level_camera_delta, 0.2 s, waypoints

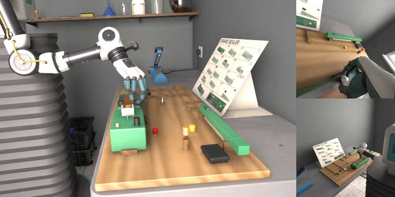R -51 220 800, -1 100 0, 72 1 -70, 26, tips 15 27 124, 23 68 125, 6 68 125, -10 40 61, -22 40 55. Base. Camera 315, -1 27 96, 100 5 0

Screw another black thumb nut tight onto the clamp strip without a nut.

R500500500501441499498t500500500i500498500m500498500r500500502l500499505 B500500500
